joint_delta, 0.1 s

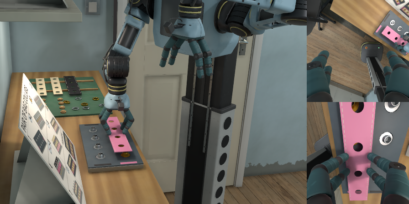R joints 29 3 -48 91 24 -109 84, 413 -2 921, 0 -1 -100, 85 -53 0, 36, tips 19 -25 130, 19 27 131, -19 27 131, -19 -25 131. L joints 126 65 -110 109 109 -98 133, 431 291 1209, 0 0 -100, 0 -100 0, 112, tips 19 66 131, 19 -66 131, -19 -66 131, -19 66 131. Torso joints 816. Base. Camera 1281 969 1494, -69 -64 -34, -69 72 5

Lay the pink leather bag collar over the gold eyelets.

R497479487475488522507485t500515496i500477493m500477492r500523493 L500499500500501500501500 B500500500
